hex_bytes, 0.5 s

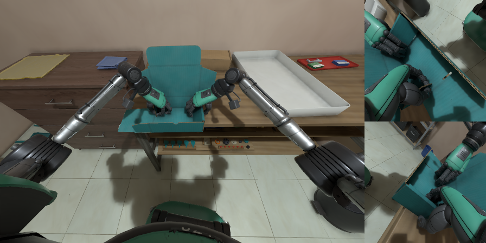R 70 424 385, -1 99 12, -100 -1 0, 40, tips 16 30 123, 21 83 125, 4 86 125, -12 100 122, -27 89 109. L -141 415 393, -34 91 22, -94 -35 0, 22, tips 17 -47 121, 22 -63 123, 5 -104 122, -13 -108 121, -25 -86 109. Base. Head 9 43. Camera 1266, -2 78 63, 100 3 0

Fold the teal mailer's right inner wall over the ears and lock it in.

7FE8007F6800800800C2280084A7F98007DB7F78007DF8018008008008008008007BB8087598AC7B57CCED17FD80F8158008008007D384D8187FF7DD7FF7F17E4800800800800800800
